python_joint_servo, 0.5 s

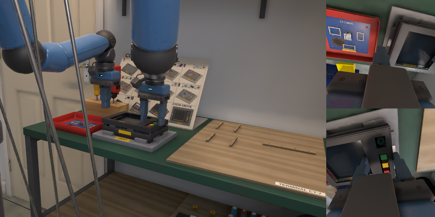R joints -28 23 70 1 -94 28, 515 17 76, -3 0 -100, -1 -100 0, 56. L joints 0 13 90 1 -102 1, 516 211 100, 1 -1 -100, 1 -100 1, 0. Torso joints 823. Base. Camera -306 -431 357, 87 43 -25, 46 -89 4
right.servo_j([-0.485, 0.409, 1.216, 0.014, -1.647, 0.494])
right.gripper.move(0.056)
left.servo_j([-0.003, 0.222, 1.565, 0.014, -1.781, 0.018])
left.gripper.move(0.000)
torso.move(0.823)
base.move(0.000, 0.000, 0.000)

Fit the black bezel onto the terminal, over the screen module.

right.servo_j([-0.490, 0.395, 1.227, 0.002, -1.623, 0.498])
right.gripper.move(0.046)
left.servo_j([-0.003, 0.223, 1.564, 0.014, -1.780, 0.017])
